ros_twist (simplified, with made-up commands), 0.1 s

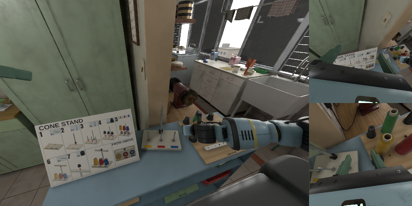R 476 -342 125, 72 -17 -67, -22 -97 0, 58. L 437 233 531, 78 -34 -53, -43 -90 -5, 110. Base. Head -17 34. Camera 121 -26 603, 79 -24 -56, -29 -96 0

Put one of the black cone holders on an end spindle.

right_twist: {linear: {x: -0.027, y: -0.167, z: -0.114}, angular: {x: -0.07, y: -0.24, z: -0.52}}
right_gripper: {position: 0.058}
left_twist: {linear: {x: 0.000, y: 0.000, z: 0.000}, angular: {x: 0.00, y: 0.00, z: 0.00}}
left_gripper: {position: 0.110}
cmd_vel: {linear: {x: 0.000, y: 0.000}, angular: {z: 0.00}}
head: {pan: 0.00, tilt: 0.00}
